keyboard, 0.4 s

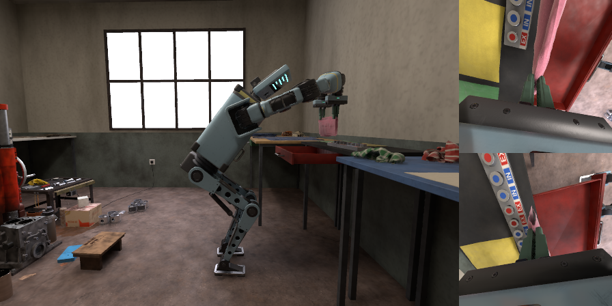R 619 -60 1352, -1 100 0, -100 -1 3, 3. L 624 -61 1560, 0 100 -1, -100 0 2, 7. Base. Camera 921, 0 11 99, 100 0 0

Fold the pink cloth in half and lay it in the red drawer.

R> x3 L> x1
